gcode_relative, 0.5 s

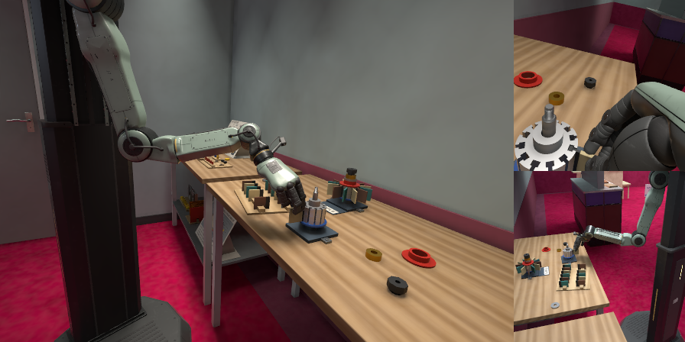R 543 365 93, 23 34 -91, 90 -44 6, 0, tips 19 46 149, 31 65 150, 8 66 149, -14 52 67. Base. Camera 923 -235 372, -66 71 -24, 73 69 6

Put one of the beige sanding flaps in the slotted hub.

G91 G1 X-18.2 Y11.2 Z-0.2 A0.2 B-0.1 C-18.1 S0.0
